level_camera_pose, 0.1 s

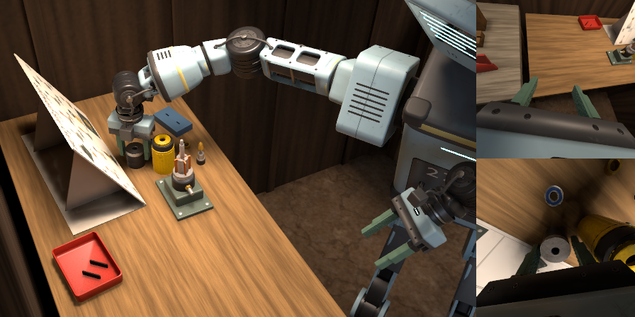R -237 1038 1127, 1 100 -1, 98 -1 -21, 59. L 297 852 678, -70 70 -12, -16 1 99, 68. Base. Camera 1078, 3 68 73, 100 -4 0
R441759532501600499598499479059 L574713420430570488484501599068 B500500500

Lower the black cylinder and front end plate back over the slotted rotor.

R440759532501600499598499479019
